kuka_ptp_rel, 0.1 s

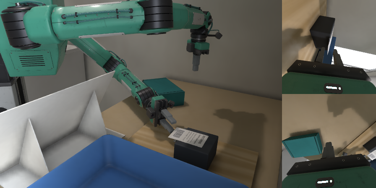R joints 96 17 -101 67 99 -84 40, 718 -82 221, 0 0 -100, 15 -99 -1, 0. L joints 48 -4 -83 73 31 -5 105, 532 -348 94, 27 -95 -15, 3 -15 99, 30. Torso joints 648. Base. Camera 298 -1041 511, 16 91 -38, 98 -17 0

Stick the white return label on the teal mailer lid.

L: PTP_REL {A1 0.20, A2 -0.56, A3 -0.20, A4 -0.83, A5 0.18, A6 0.30, A7 0.01}
